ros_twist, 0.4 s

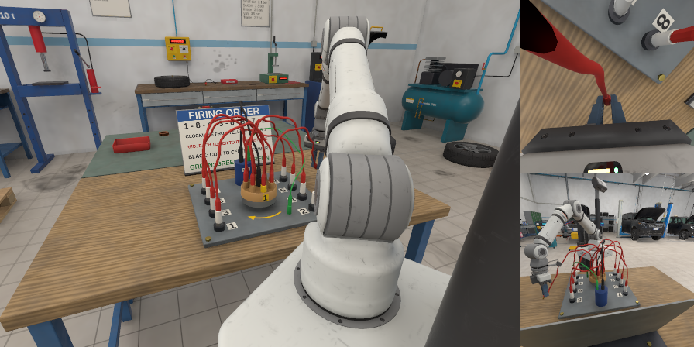R 400 -582 72, 9 -6 -99, 99 10 9, 13. Base. Camera -31 344 475, 56 -72 -40, -79 -61 0

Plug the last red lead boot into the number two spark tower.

twist: {linear: {x: -0.068, y: 0.124, z: 0.036}, angular: {x: 0.44, y: -0.13, z: -0.50}}
gripper: {position: 0.000}
cmd_vel: {linear: {x: 0.000, y: 0.000}, angular: {z: 0.000}}
